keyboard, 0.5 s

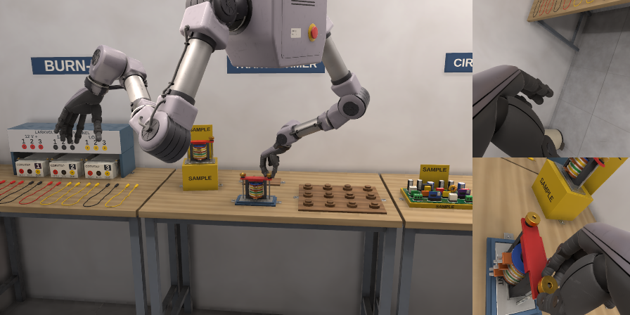R 129 569 1852, 0 100 -1, -71 1 71, 16, tips 15 30 124, 22 63 125, 5 61 125, -12 41 58, -27 39 53. L -418 272 1245, -4 95 -32, 79 -16 -59, 96, tips 15 12 123, 26 -105 124, 5 -106 125, -16 -106 122, -40 -102 103. Base. Camera 686, 0 26 97, 100 2 0

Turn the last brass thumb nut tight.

R> w2 e56 x15 ring 0 1 -1 little 0 1 -1
